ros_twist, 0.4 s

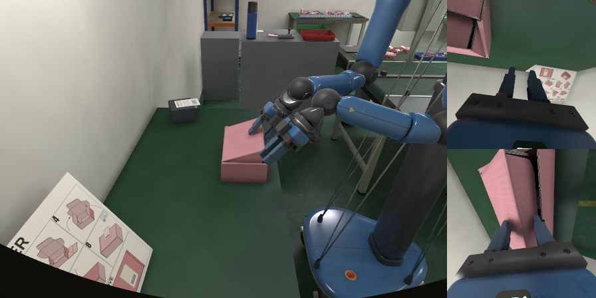R 524 2 112, 58 0 -81, -81 0 -58, 49. L 510 216 167, 69 23 -69, -22 97 11, 28. Base. Camera 591 887 648, 5 -83 -56, -100 -6 -1

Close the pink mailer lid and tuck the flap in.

right_twist: {linear: {x: -0.024, y: 0.001, z: -0.035}, angular: {x: 0.00, y: 1.11, z: 0.00}}
right_gripper: {position: 0.058}
left_twist: {linear: {x: 0.000, y: 0.000, z: 0.000}, angular: {x: 0.00, y: 0.00, z: 0.00}}
left_gripper: {position: 0.028}
cmd_vel: {linear: {x: 0.000, y: 0.000}, angular: {z: 0.000}}
